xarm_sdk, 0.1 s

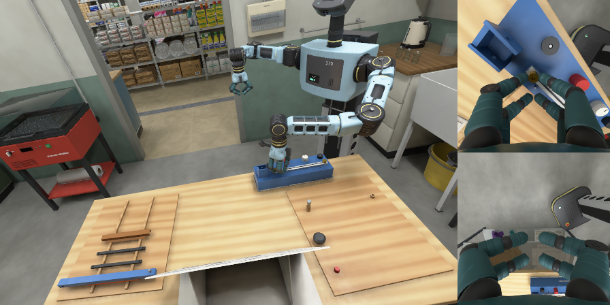R 362 -341 234, 0 0 -100, -87 50 0, 13, tips 19 -15 109, 19 14 109, -19 15 109, -19 -15 109. L 550 140 93, -1 0 -100, -95 -31 1, 15, tips 19 15 131, 19 -16 131, -19 -9 129, -19 9 129. Base. Camera 1083 678 770, -39 -70 -60, -81 57 -14
right.set_servo_cartesian([362.3, -340.5, 234.5, -180.0, 0.1, -120.0])
right.set_gripper_position(96)
right.move_thumb(18.6, -14.7, 108.9)
right.move_index(18.6, 14.1, 108.8)
right.move_middle(-18.6, 14.8, 108.8)
right.move_ring(-18.6, -14.8, 108.7)
left.set_servo_cartesian([550.4, 140.2, 93.0, 179.7, 0.2, -72.0])
left.set_gripper_position(115)
left.move_thumb(18.6, 15.2, 131.1)
left.move_index(18.6, -16.0, 131.1)
left.move_middle(-18.6, -8.7, 128.8)
left.move_ring(-18.6, 8.6, 128.7)
base.move(0.0, 0.0, 0.0)

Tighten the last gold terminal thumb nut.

right.set_servo_cartesian([362.3, -340.4, 234.5, -180.0, 0.0, -120.0])
right.set_gripper_position(95)
right.move_thumb(18.6, -14.1, 108.8)
right.move_index(18.6, 14.2, 108.8)
right.move_middle(-18.6, 14.0, 108.4)
right.move_ring(-18.6, -14.4, 108.3)
left.set_servo_cartesian([540.7, 133.4, 92.5, 179.7, 0.3, -35.5])
left.set_gripper_position(153)
left.move_thumb(18.6, 17.1, 131.2)
left.move_index(18.6, -18.0, 131.1)
left.move_middle(-18.6, -12.8, 129.3)
left.move_ring(-18.6, 12.7, 129.3)
base.move(-0.1, 0.0, 0.0)
